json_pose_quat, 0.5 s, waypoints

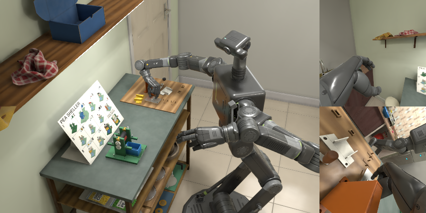R 342 -544 47, 19 28 -94, -82 57 0, 14, tips 15 26 124, 15 68 126, 6 43 74, -10 40 66, -21 39 60. L 333 419 508, 61 -45 -66, -80 -35 -50, 61, tips 15 -8 124, 24 -85 125, 6 -85 125, -10 -40 66, -21 -39 59. Base. Camera 557 1368 1382, -11 -80 -59, -99 16 -3
{"right": {"position": [0.342, -0.544, 0.047], "rotation": [0.152, -0.457, 0.873, 0.079], "gripper": 0.014, "thumb": [0.015, 0.026, 0.124], "index": [0.015, 0.068, 0.126], "middle": [0.006, 0.043, 0.074], "ring": [-0.010, 0.040, 0.066], "little": [-0.021, 0.039, 0.060]}, "left": {"position": [0.333, 0.419, 0.508], "rotation": [0.016, -0.708, 0.572, -0.415], "gripper": 0.061, "thumb": [0.015, -0.008, 0.124], "index": [0.024, -0.085, 0.125], "middle": [0.006, -0.085, 0.125], "ring": [-0.010, -0.040, 0.066], "little": [-0.021, -0.039, 0.059]}, "base": [0.000, 0.000, 0.000]}

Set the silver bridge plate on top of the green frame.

{"right": {"position": [0.342, -0.543, 0.037], "rotation": [0.152, -0.457, 0.873, 0.078], "gripper": 0.011, "thumb": [0.015, 0.029, 0.124], "index": [0.015, 0.064, 0.125], "ring": [-0.010, 0.040, 0.065], "little": [-0.022, 0.039, 0.059]}, "left": {"rotation": [0.015, -0.708, 0.571, -0.415], "gripper": 0.062, "little": [-0.021, -0.039, 0.060]}}
